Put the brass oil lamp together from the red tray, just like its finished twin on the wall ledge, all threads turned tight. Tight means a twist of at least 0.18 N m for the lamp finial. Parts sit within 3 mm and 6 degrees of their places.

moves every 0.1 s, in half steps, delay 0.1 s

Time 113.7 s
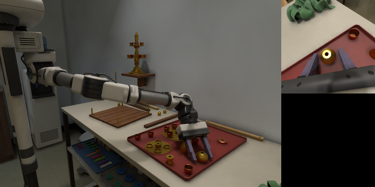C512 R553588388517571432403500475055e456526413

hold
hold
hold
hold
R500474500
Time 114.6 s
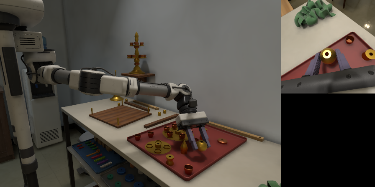C512 R551572391520571432404500472041e453516408

R438428582500478500500e454446447
R428446597500474500500
R423456602499472502500
R424454604499472502500
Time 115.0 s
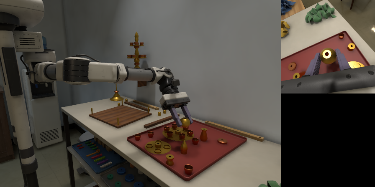C512 R537559410532570437411501455041e444507398

R423458606499472502500
R425462607502472501500e480470487
R426464610502470501500e489468496
R426466612499470502500e500474504
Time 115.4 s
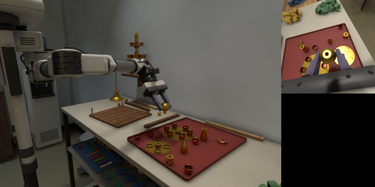C512 R521551432545571445422500437041e439501395

R429470616499470502500e508472514
R431474620500470500500e513448526
R431478620502470501500e521448537
R432480622502470501500e530464544
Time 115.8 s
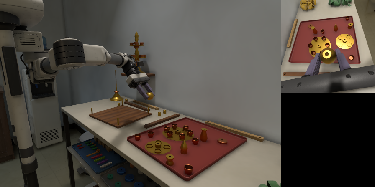C512 R506545456556570456438500422041e442492399

R436484624502468501500
R437486625500468500500
R438486628500468500500
R438488628499470502500
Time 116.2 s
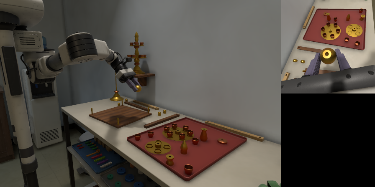C512 R493542482564570469457500410041e451489412

R436488627501470503500e551486590
R437488625500468500500e545486596
R437486625500468500500e540486602
R437486625502468501500e532488607
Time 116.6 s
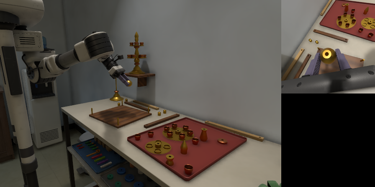C512 R480539509569570484478499402041e461487432

R437486625502470501500
R439484626500470500500
R443484628500468500500
R444482629500468500500e503490609
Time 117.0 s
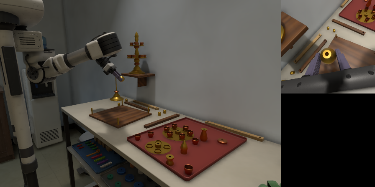C512 R467536536571571500500499400041e465485456

R447480628502470501500e494486606
R449480629502470501500
R451478630503468499500
R454476632501468498500e485512597
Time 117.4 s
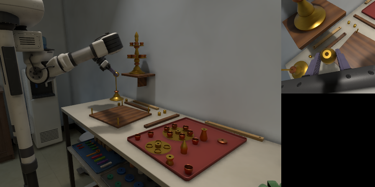C512 R457532563569571515522500402041e463483478

R456476633500468500500
R457476632502470501500
R460476631503470499500
R461476625503472499500
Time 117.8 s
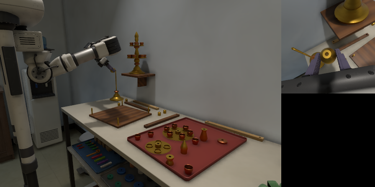C512 R447527591564571530543500410041e458485498

R465478613501474498500e465500567
R476482585500480500500e471498548
R485488556502486501500e482500529
R494494527503492499500
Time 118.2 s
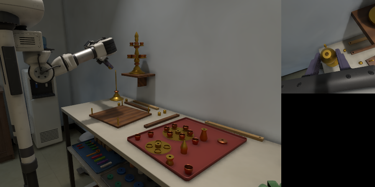C512 R441523610559571539555500417041e452486509

hold
hold
hold
hold
hold
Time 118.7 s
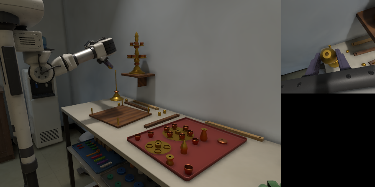C512 R441523611558570540557500418041e451486509

R517500507
R532500516
R543502521
R541504521
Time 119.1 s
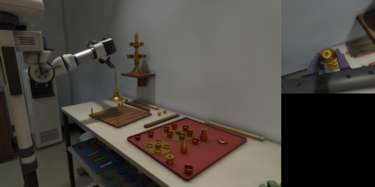C512 R447523613558571540556500417041e452487510

R527510513500500500500
R513516505
R503520502
R500518500
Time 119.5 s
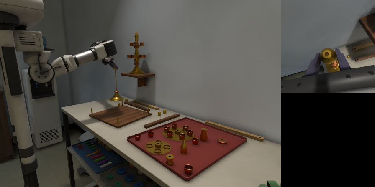C512 R451526615558571540556500417041e453489510

hold
R500504500
hold
hold
R498526499
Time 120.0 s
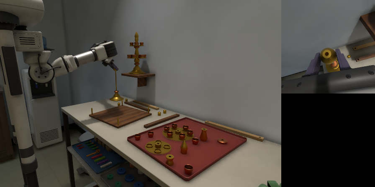C512 R451528615558571540556500417041e453490510

R498556499e506520501
R500588500e508532502
R500604500
R498616499
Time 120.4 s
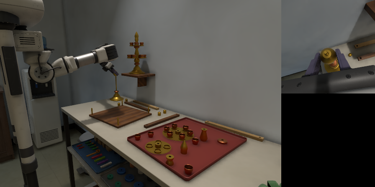C512 R451544615559571540556500417041e454497511

R500612500
R500600500
R498582499e501540507
R498558499e499526506
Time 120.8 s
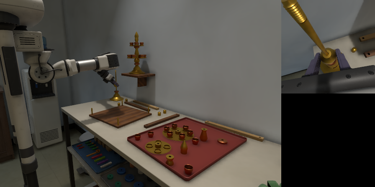C512 R451566615559571540556500417041e455508513

R500534500e498512503
R500514500e499506502
R500502500
hold
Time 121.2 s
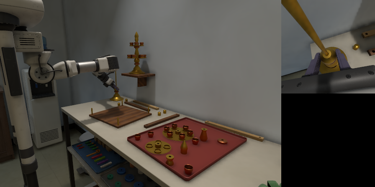C512 R450570615559570540556500417041e455510513

hold
R500502500499500502510
hold
hold
hold
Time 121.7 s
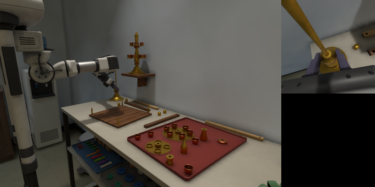C512 R450570615558571540556500417049e455510513

R498496499
R485482490
R473464478
R462444461
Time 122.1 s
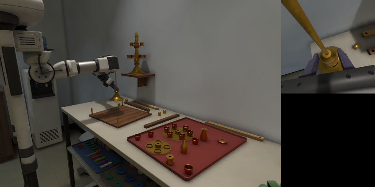C512 R448568614558571540556500417051e455508512

R465434444500502500500
R497440423500506500500
R532456406498508499500e536464422
R558466395498510499500e540468403
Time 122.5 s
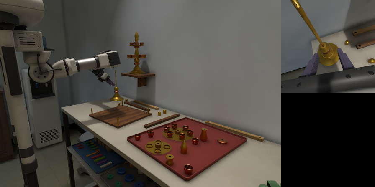C512 R445556601559571539555500416051e460501502

R567472391500510500497e538472391
R573476389500512500500e533478383
R574478388500512500500e524478378
R575480386498510499500
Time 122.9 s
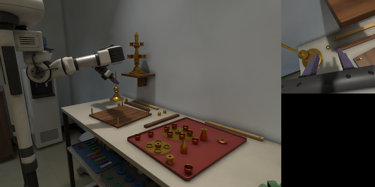C512 R458550578562570535548500413048e467495478

R575484386498510499500
R575488386499512502500
R574492388499512502497
R574494388500512500500e478494374
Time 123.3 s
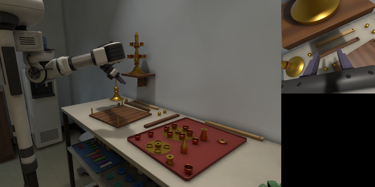C512 R474547554564571530542500409045e468494450

R572498387498510499500e469494378
R572498387498510499500e462500378
R572500387500510500500e455508384
R572500387500512500500e449510390
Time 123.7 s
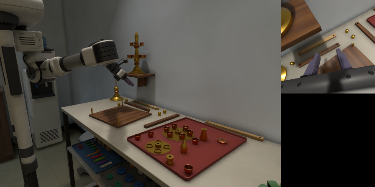C512 R489546530566571525535500406045e460494424

R572502387500512500497e445510401
R574506388500512500500e443512409
R574510388500510500500e442514420
R571516388500510500500e443516430
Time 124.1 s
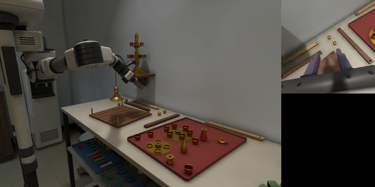C512 R504547506568571519527500404045e448497405

R571522388498510499495
R570530390498510499500
R569536392500510500500
R566542393500510500500
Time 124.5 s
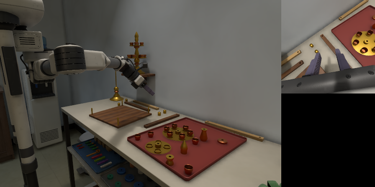C512 R519552483569571514521500402040e438502393

R565548394500510500500
R564554396500510500500
R563556398501510498497e480532482
R559554407501510498500e486528488
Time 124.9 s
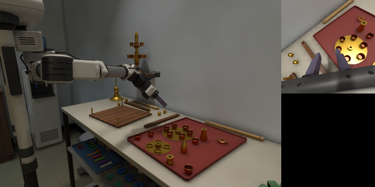C512 R532563461570571510514500401040e432509388

R553550417498508499500
R539538437498506499500
R526526457500504500500
R512512479
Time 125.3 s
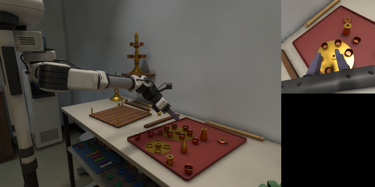C512 R542572445570571506509500400037e432513387

hold
hold
hold
hold
R505520503
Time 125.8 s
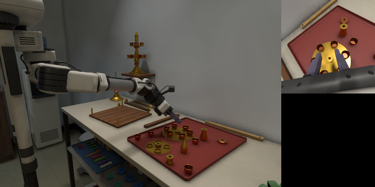C512 R543573443570571506508500400037e432514387

R510540506
R508556507
R505558503
R502548501
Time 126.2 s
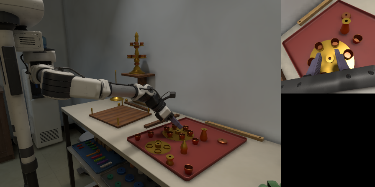C512 R545583444570571506508500400037e434520389

R500532500
R500516500
hold
hold
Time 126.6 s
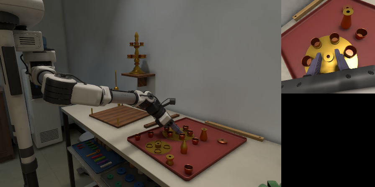C512 R545588444570571506508500400037e434523389

R498500499500500500475
hold
R500500500
hold
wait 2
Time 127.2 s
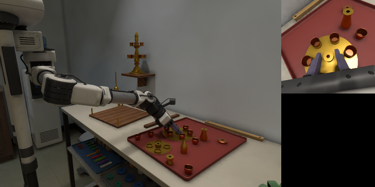C512 R545588444570571506508500400037e434523389

hold
hold
hold
hold
R500476500
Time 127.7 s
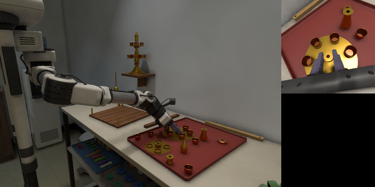C512 R545588444570571506508500400024e434523389

R497448501
R491408509
R478384520
R456386538500496500500
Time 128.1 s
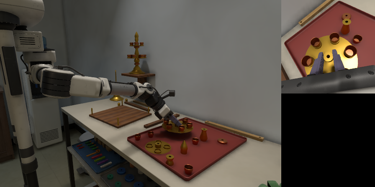C512 R542572446570571506508500400024e433513388

R438400555500492500500
R424412568501490498500
R417420571501490498500
R415426574500490500500
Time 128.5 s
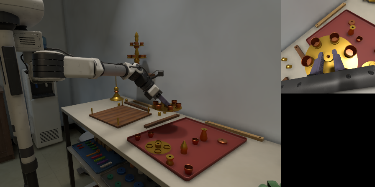C512 R528553459570571510514500401024e428501386

R415428579500490500500e490446506
R416432582500490500500e498448512
R414438585501490498500e504452518
R416444590501490498500
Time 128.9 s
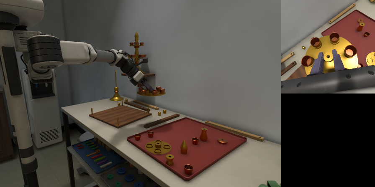C512 R510540476569571515521500402024e427491388

R415452595500490500500
R417458600500488500500e542476539
R418464603501488498500e559498546
R420472607501488498500
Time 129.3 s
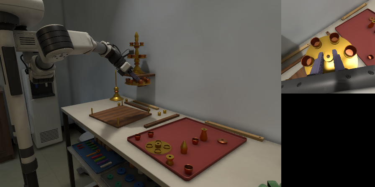C512 R493531496568571520528500404024e435486396

R421478609500488500500e578496578
R421478609500488500500e581498593
R421480609502488501500e575494603
R423482610503488499500e575502617
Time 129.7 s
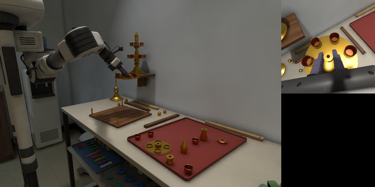C512 R476527519565571525536500407024e452484415

R425482611501488498500e565494627
R426484612500488500500e552492636
R429484612500490500500e544502643
R430486614503488499500
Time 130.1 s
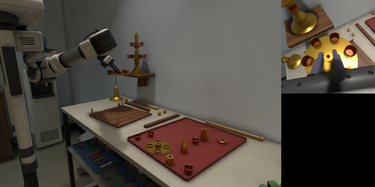C512 R461524542563571530544499410024e463484444

R433488616503488499500
R437490618500488500500
R439492619500488500500
R443494619500488500500e478486623
